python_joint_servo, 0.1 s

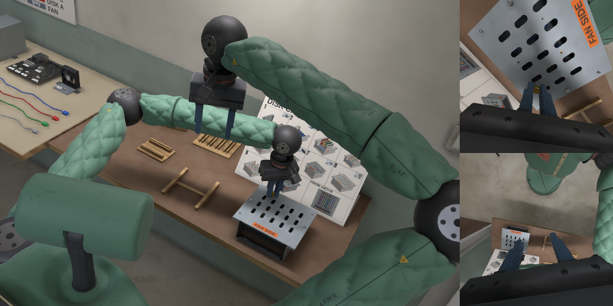R joints 150 31 -96 112 -34 95 -128, 430 -4 482, 0 0 -100, -47 88 0, 54. L joints 98 22 -88 99 98 -94 121, 740 -62 103, 0 0 -100, -70 71 0, 13. Torso joints 504. Base. Camera -243 -410 1034, 70 37 -61, 55 -82 13
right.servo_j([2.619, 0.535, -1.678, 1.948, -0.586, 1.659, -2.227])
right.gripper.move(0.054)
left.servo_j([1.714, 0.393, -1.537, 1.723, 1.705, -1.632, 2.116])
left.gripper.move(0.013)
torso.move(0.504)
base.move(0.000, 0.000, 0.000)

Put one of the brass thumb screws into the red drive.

left.servo_j([1.712, 0.397, -1.537, 1.726, 1.703, -1.631, 2.115])
left.gripper.move(0.000)
